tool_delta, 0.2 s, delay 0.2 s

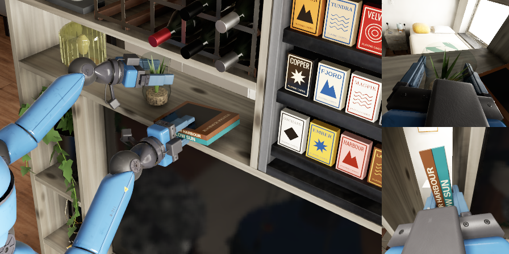R 9 845 1337, 63 0 78, 11 99 -9, 32. L -65 795 1536, 88 21 43, 44 0 -90, 82. Camera 2144, 1 53 85, 100 -2 0

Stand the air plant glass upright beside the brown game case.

R529484513500500467494 L501500499500500500488
